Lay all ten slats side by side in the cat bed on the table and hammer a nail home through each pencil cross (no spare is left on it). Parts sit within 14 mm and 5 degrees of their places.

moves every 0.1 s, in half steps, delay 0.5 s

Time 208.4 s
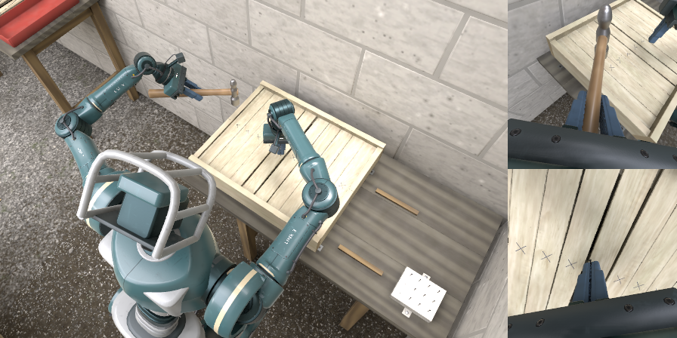C559 R512777430500600500400500506001e533719358 L445756476570571497497500400021e351737432

hold
R506500494500518500500
R513500489500538500500
R518500485500552500500
R519500484500558500500
R521500485500562500500
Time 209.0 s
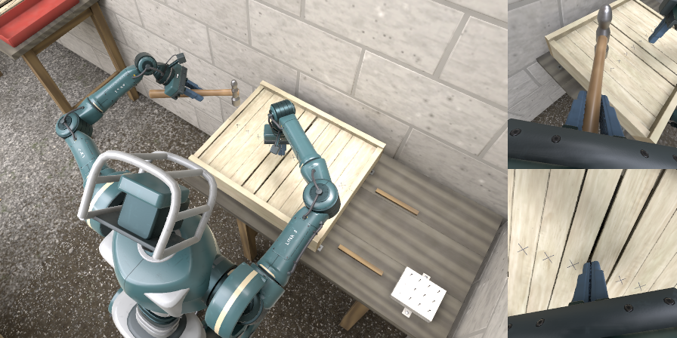C559 R511777430500600500400500506001e533719358 L445756477570571497497500400021e351737432

R521498485502562501500
R520498482502562501500
R520500482500560500500
R519502484500560500500
R519500484500562500500
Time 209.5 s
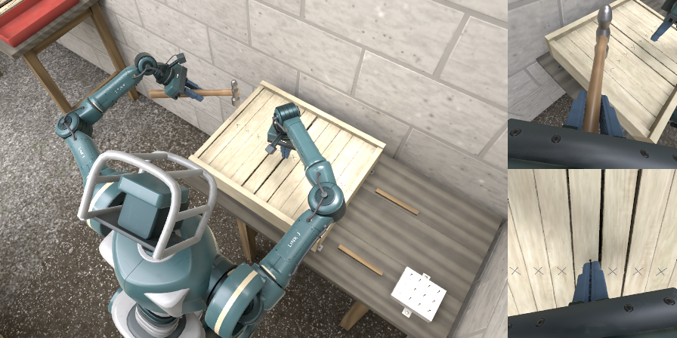C559 R516777427500600500413500549001e537718355 L445756477570571497496500400021e351737432

R519500484500562500500e511490486
R521500485500560500500e510486483
R521500485500562500500
R520500482501562503500
R520500482502562501500
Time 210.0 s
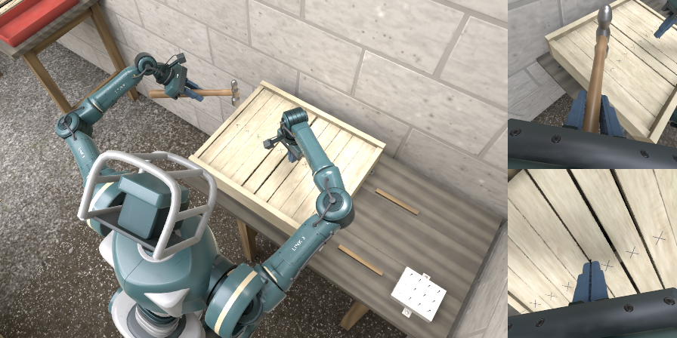C559 R521777422500600500453500588001e541717350 L445756477570571497496500400021e351737432

R521500485500560500500
R521498485500560500500
R519500484500560500500
R520500482500560500500
R519500484500562500500
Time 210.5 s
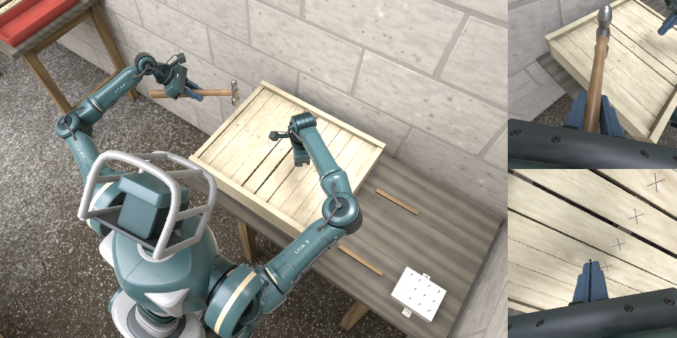C559 R527777418500600500508500600001e545714345 L445756477570571497496500400021e351737432

R521500485500562500500e508490484
R521500485500562500500e506486483
R519500484500562500500
R520500482500562500500
R520500482502560501500
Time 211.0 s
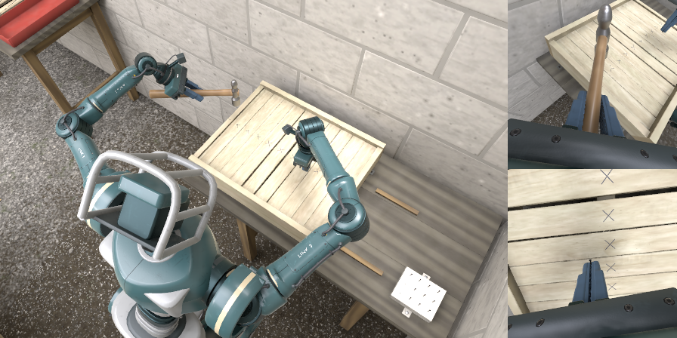C559 R532777414500600500559500581001e548713340 L445756477570571497496500400021e351737432

R521500485502560501500
R521500485500562500500
R519500484500562500500
R520500482500562500500
R520500482500560500500e503486483
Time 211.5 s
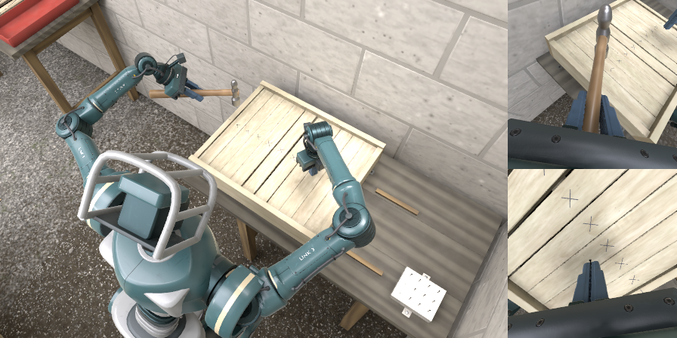C559 R537777409500600500593500537001e550710336 L445756477570571497497500400021e351737432

R521500485500560500500
R521500485500562500500
R519500484500560500500
R519500484500560500500
R519500484500562500500
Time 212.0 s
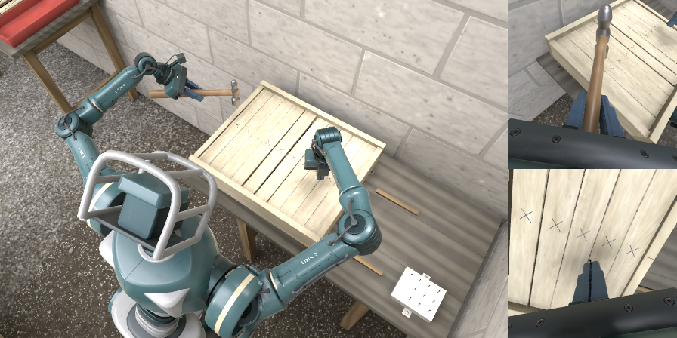C559 R543777405500600500598500481001e551709331 L445756477570571497496500400021e351737432

R522500483500562500500
R519500484502560501500
R519500484502560501500e502488485
R519500484500560500500
R521498485500562500500
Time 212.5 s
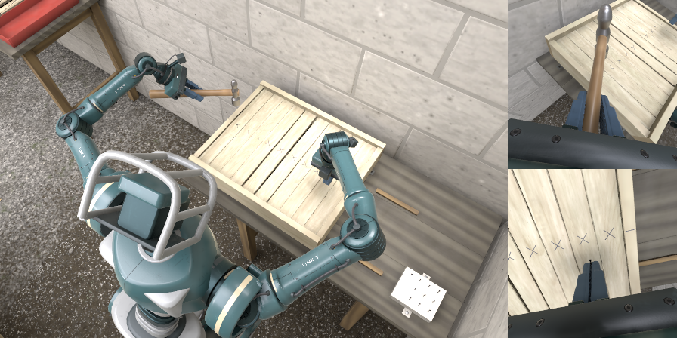C559 R548778401500600500573500431001e553707327 L445756477570571497496500400021e351737432

R522500483500562500500
R522500483500562500500e509508482
R519500484500560500500e510512483
R519502484500560500500
R519500484500562500500
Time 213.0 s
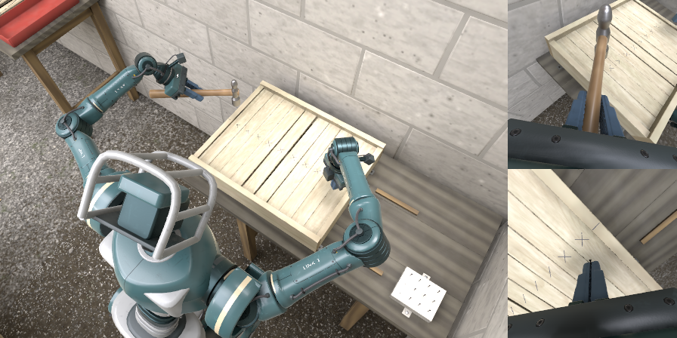C559 R553778397500600500525500403001e553704323 L445756477570571497496500400021e351737432

R519500484500560500500e509510482
R518500485500554500500
R517502487500546500500
R509500494500528500500
hold
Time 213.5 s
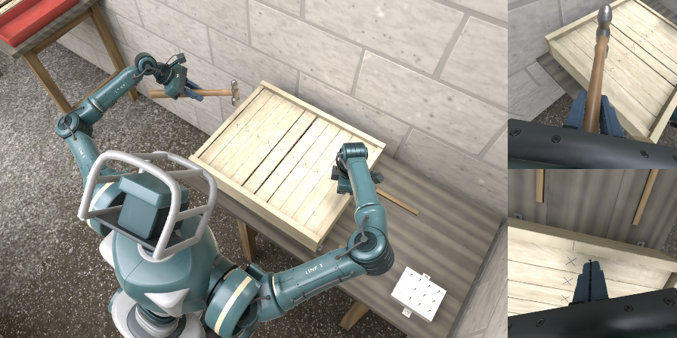C559 R559778392500600500469500405001e555705319 L445756477570571497497500400021e351737432

hold
hold
hold
hold
R498498499
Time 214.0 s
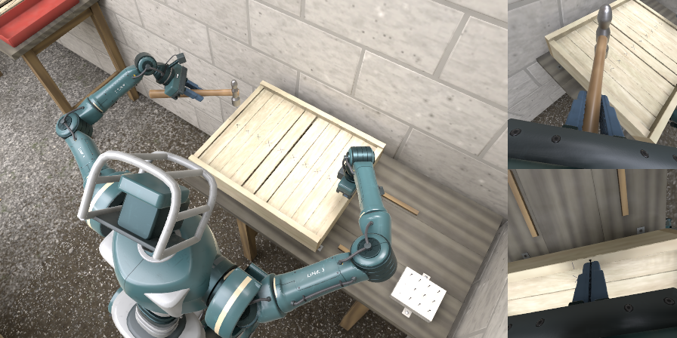C559 R562778390500600500440500420001e556707317 L445756477570571497496500400021e351737432

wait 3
R492510505
R487520511
R484526511
R485524510
R491518506
R496514502
R500508500
